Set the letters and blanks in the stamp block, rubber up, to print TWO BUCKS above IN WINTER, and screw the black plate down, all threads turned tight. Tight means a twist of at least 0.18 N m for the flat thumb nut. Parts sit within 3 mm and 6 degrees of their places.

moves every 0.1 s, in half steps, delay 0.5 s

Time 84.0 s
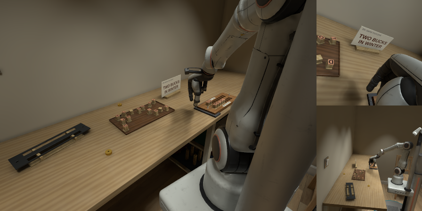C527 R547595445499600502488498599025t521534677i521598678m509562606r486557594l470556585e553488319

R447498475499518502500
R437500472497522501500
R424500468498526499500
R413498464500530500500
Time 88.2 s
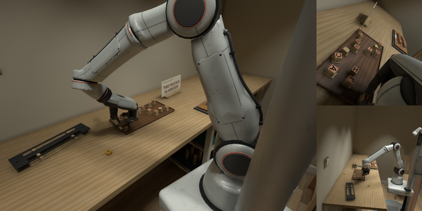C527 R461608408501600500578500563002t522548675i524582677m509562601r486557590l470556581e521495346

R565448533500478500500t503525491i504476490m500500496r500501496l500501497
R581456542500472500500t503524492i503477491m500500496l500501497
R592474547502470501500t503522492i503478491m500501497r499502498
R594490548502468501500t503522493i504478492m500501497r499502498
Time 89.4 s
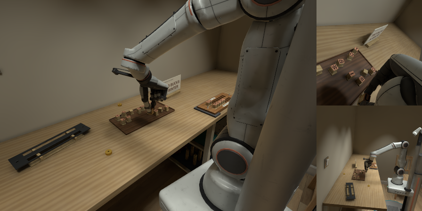C527 R497594427499600499543501590003t521549676i524583677m509564589r486560580l469559572e557487328

R574498538503476499500
R561498532503480499500
R558500530502482501500
R556500530502482501500t502519494i503481493
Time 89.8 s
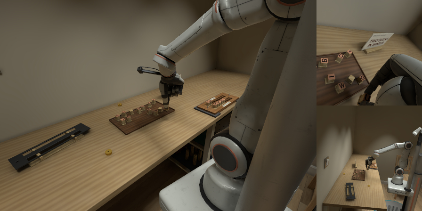C527 R516594437499600499519501598003t522548676i523583677m510564589r486561579l469559572e559488320

R554498529503482499500
R552498529503482499500
R552500527502482501500
R554500527502480501500
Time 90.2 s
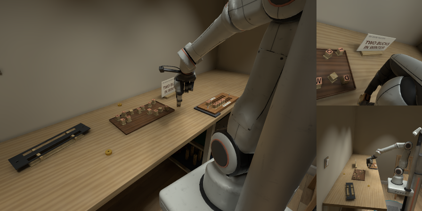C527 R530594444499600500503500600003t522548676i523583677m510564589r486561579l469559572e557488320

R559500531503478499500
R561498534503478499500
R568498536503476499500
R583498543503472499500
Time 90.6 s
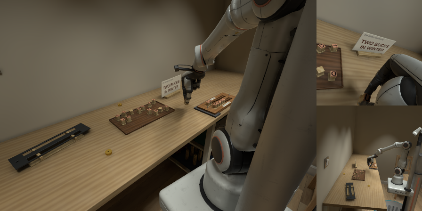C527 R543594452499600500487500599003t522548676i523583677m510564589r486561579l469559572e554487326

R590500547500468500500
R593500550500468500500
R592506547500468500500
R587512544501470498500
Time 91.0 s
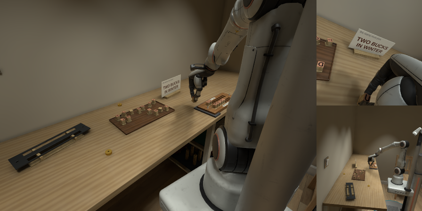C527 R556594459498600501471499596003t522548676i523583677m510564589r486561579l469559572e555487337

R566512535503476499500
R543510522503484499500
R522506511501492498500
hold
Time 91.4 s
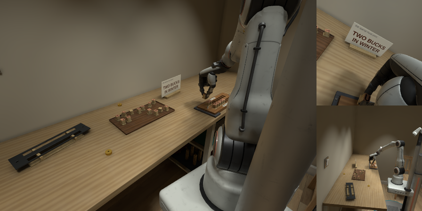C527 R573594468498600501452498588003t522548676i523583677m510564589r486561579l469559572e562490352

R499498497
hold
hold
hold
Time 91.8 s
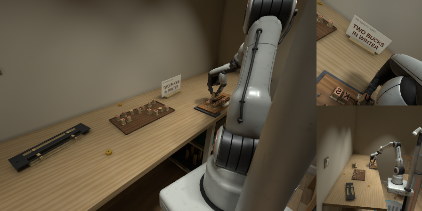C527 R589597476498600501436498577003t522548676i523583677m510564589r486561579l469559572e572497367

hold
R497498497
hold
R496498499
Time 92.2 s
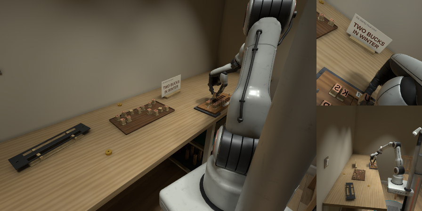C527 R589597476498600501436498577003t522548676i523583677m510564589r486561579l469559572e572497367

hold
hold
R501512498
R501528496500498500500
R499532496
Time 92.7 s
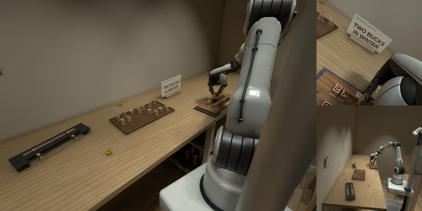C527 R589597476499600501436498577003t522548676i523583677m510564589r486561579l469559572e572496367

R499528497
R500520500
R500514500
R499510497
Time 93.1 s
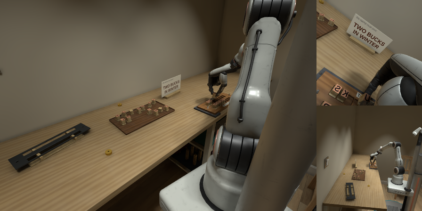C527 R589599476499600501436498577003t522548676i523583677m510564589r486561579l469559572e572497368

R499506497
R499502497
hold
hold
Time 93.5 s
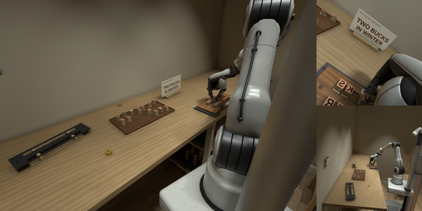C527 R589605476498600501435498576003t522548676i523583677m510564589r486561579l469559572e573498370

R498500499t501510497i501490497
R498498499t501500500i500499500
Rt500499500i500501500
Rt500499500i500501500
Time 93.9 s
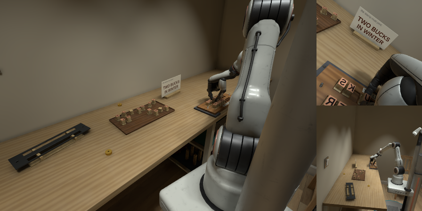C527 R589606476499600501435498576003t521548676i523583677m510564589r486561579l469559572e573498370

Rt500499500i500502500
Rt500498500i500502500
hold
R501496498
R499484497t500499500i499503500m500499507r500500504l501498505
R495470496t500497500i499505500m500499506r500498505l500498504
R478462491t500491500i499510500m499499510r500497510l501497508
R459460483500502500500t500491501i499509501m499500506l500499505
R433464473m500500503r500500505l500500504
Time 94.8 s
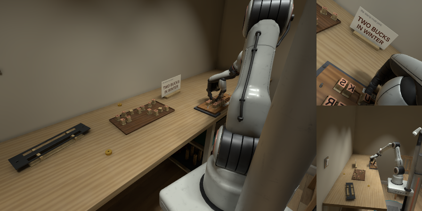C527 R589606476499600501435498576009t521544676i523586678m510564589r486561579l469559572e573498370

R410470466500502500500i500503500m500500503r500500503l501500502
R402484463498504499500m500500503r500500503l501499503
R403494461l501500502
R401500461499504502500m500500503r500499502l500500502
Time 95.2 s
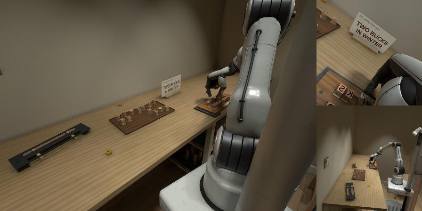C527 R585600475498600501435498576018t521539676i522594678m509562598r486558588l469556579e572497367

R401498463m500500503
R401498461500502500500
R403498461500504500500m500500502
R402498463
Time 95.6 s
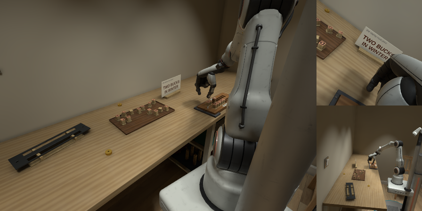C527 R564595467499600500438499578025t521534677i522599678m509562602r486558593l470556583e561490353

R404498464499502502500
R405498462499504502500
R403498461
R403498461499502502500
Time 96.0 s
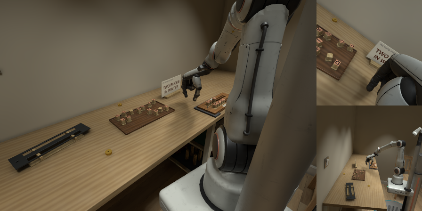C527 R545595460500600500440499580025t521534677i522599678m509562605r486557594l469556584e556488345

R402500463499504502500
R402498463499504502500
R403498461499504502500
R403498461
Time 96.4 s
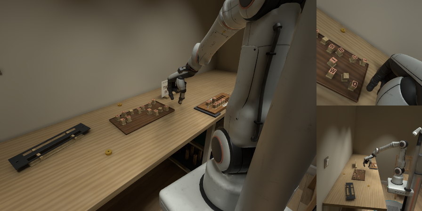C527 R520595451500600500442500582025t521534677i522599678m509562605r486557594l469556584e554487333

R402500463499504502500
R404504464499504502500
R404512464499504502500
R406518465499504502500
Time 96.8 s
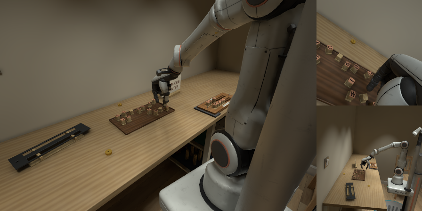C527 R499595442500600500445500583025t521534677i522599678m509562605r486557594l469556584e554487330

R414518467499504502500
R435514473
R461510484
R483504493
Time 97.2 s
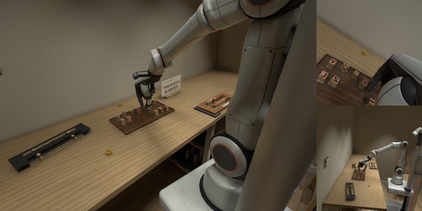C527 R477597434501600500447501585025t521534677i522599678m509562605r486557594l469556584e552487333

hold
hold
hold
hold
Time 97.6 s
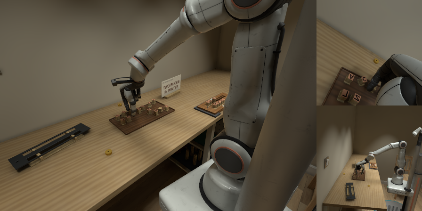C527 R462600429501600500448501585025t521534677i522599678m509562605r486557594l469556584e547487338

hold
hold
R504500501
hold
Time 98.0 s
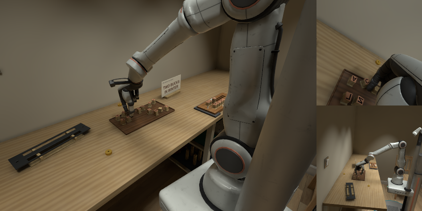C527 R462601428500600500448501585025t521534677i522599678m509562605r486557594l469556584e547487338

hold
hold
R499506497t500507500i499495500
R497512497t500512500i500490500
R497518497t500513500i500488500
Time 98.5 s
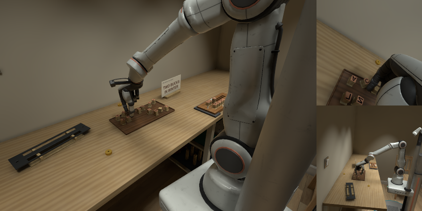C527 R462601429500600500448500585025t521534677i522599678m509562605r486557594l469556584e547487338

R499520497t500505500i501488500
R499522497t500505500i500495500
R501518498t500501500
R503512499t501508498i501494498m500500498r500501498l501500499
R503508499t501513496i502487496m500499495r500500496l501501496
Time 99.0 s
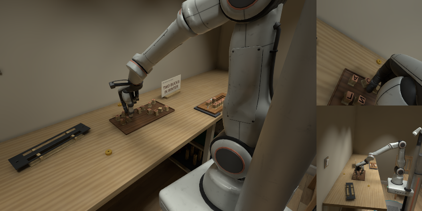C527 R461603428500600500448501585010t521545677i522590678m509562605r486557594l469556584e546488339

Rt501515495i502486495r500500496
Rt501514496i502487496m500500495r500500496l501501496
Rm500500495r500500496l501501497
Rt501515496i502486496r500500496l501501497
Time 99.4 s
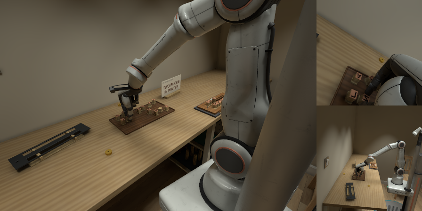C527 R461607428500600499448501585004t521548677i522585678m509562606r486557594l469556584e545488340

R503492499t501514496m500500496r500501496l500501497
R506478500500502500500t501513496i502487496m500500496r500501496l500500497
R523460507500506500500t501511497i502489497m500500496r499501496l500501497
R543448516500512500500t501509497i502491497m500500496r499501496l500501497
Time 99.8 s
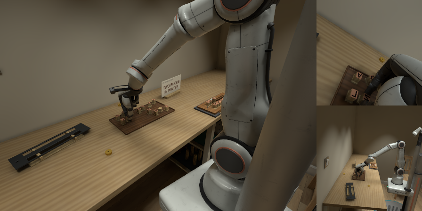C527 R461608428500600500448500585001t521550676i522584678m509562599r486557588l470557579e544488341

R569450526500518500500t501507498i501493498m500501496l500501497
R592456533500522500500t501506498i501494498r500502498
R602474536500526500500m500502498
R604490536501528498500i501493498r500502499
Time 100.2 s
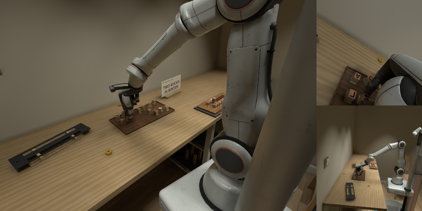C527 R463603429500600500450500587002t521550677i522584678m510562594r486558583l470558575e547487338

R604500536499528497500t501509497i501491497r499502499
R603500538501528496500t501511497i501489497
R602500536501526496500t501512497i501489496
R604500537501526496500t501513497i502487496
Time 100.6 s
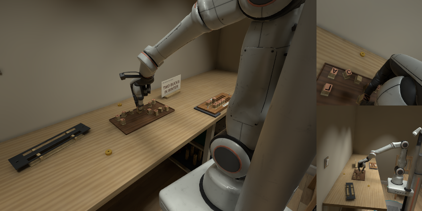C527 R478595434499600500462500592003t521549676i523584678m510563590r486559580l469559572e553487332

R606500537501528496500
R606500537501528496500t501512496i502488496
R605500539501528496500t501511497i501489497
R603498538501528496500t501509497i501491497
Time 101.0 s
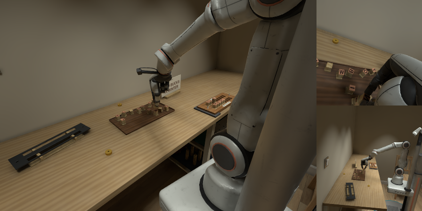C527 R503594443499600500484500599003t521550676i522584678m510564589r485561579l469559572e556487327

R604498537501528496500
R606500537503528497500t501508498i501492497
R605500539503528497500i501491498
R601500538501526496500t501511497i502489497
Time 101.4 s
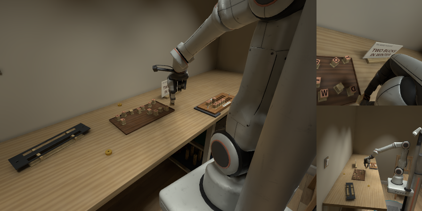C527 R526594451499600500505500600003t521550676i522584678m510564589r485561579l469559572e555487328

R604498537501528496500t501512496i502487496
R606498537501528496500t501511497i502489496
R604498537501528496500t501509498i501491497
R606500537503528497500
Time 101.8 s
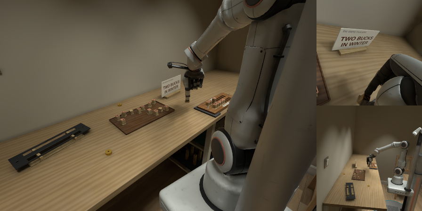C527 R545594458499600500523500597003t521550676i522584678m510564589r485561579l469559572e554487331

R601500538503526497500t501510497i501490497
R603500538501528496500i501491497
R604498537501528496500t501509497
R602500536503528497500i501492498
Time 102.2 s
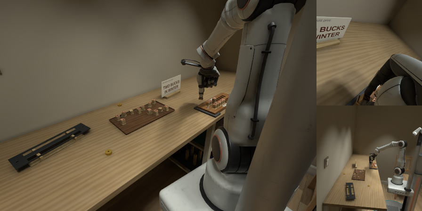C527 R568594466499600500542500591003t521550676i523584678m510564589r485561579l469559572e554487339

R600504535503526497500t501510497i501490497
R590512532501524498500t501512496i502488496
R568512525501518496500t501511497
R543510516501512496500
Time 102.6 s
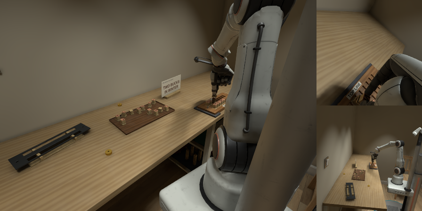C527 R590594475500600500560500580003t521550676i522584678m510564589r485561579l469559572e557489350

R519502506t501513497i502487496
R506500502t502514496
hold
Rt502512496i502488496
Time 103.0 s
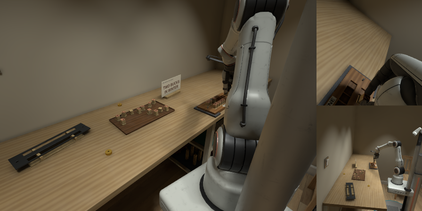C527 R610596482499600500574500568003t521550676i522584678m510564589r485561579l469559572e563493362

Rt501511497i502489497
Rt501510497
Ri501490497
R497496497t501509498
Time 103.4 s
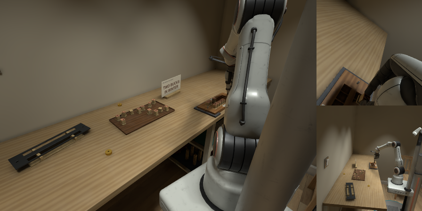C527 R615597483501600501576499565003t521550676i522584678m510564589r485561579l469559572e564494365

Rt501508498i501491497
hold
Rt501508498i501492498
hold
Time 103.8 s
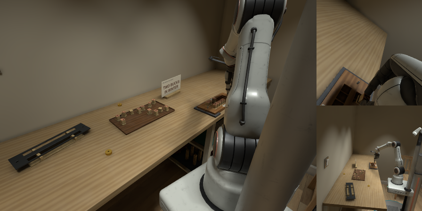C527 R615597483501600501576499565003t522550676i523584678m510564589r485561579l469559572e564494365

R498506499
R499518497500502500500t501507498i501493498
R499526497t501506498i501494498
R499528497t501505498m499500501r500500501l500500501
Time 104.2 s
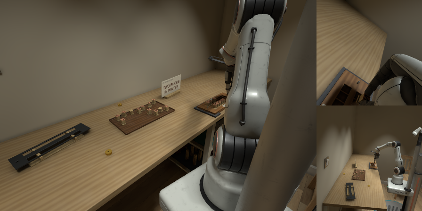C527 R614597483501600501576499565003t521549677i522584678m510564589r485561579l469559572e564494365

R501524498i501495499m499499502
R501518498t501507498i501492497
R499512497t501512497i502488496
R499508497t501513497i502487496m500501499
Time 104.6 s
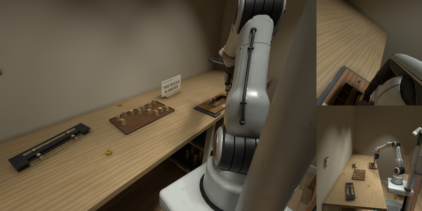C527 R614601483501600501576499565003t522549677i522584678m510564589r485561579l469559572e564495366

R500504500t501516496i502485495r500500499
Rt501516495i502484495l501500499
Rt501515495i502486495m500500499
Rt502513496i502488496
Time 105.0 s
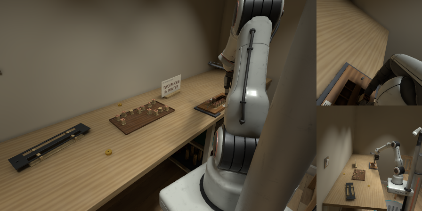C527 R614605483501600501576499565003t522549676i523584678m509563591r486561581l468559573e565496368

Rt502512496i502489496
Rt501506498i501494498
R501500498t500501500i499500500
Rt500499500i500501500
Rt500499500i500502500
Rt500498500i500502500
Rt500498500i499503500
Rt500498500
Rt500498500m500500503r500499502l500499502
